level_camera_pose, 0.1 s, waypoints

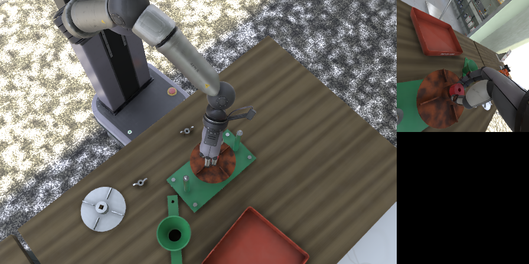R 42 1005 334, 0 100 0, -27 0 -96, 20, tips 13 22 105, 19 55 105, 5 54 105, -8 34 49. Base. Camera 1139, 0 93 37, 100 0 0
R511751333500600500473500404020t500500500i500500500m500500500r500500500 B500500500

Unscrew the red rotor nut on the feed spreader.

R510751334500600500531500405005t502520494i499490497m500494498r500501499
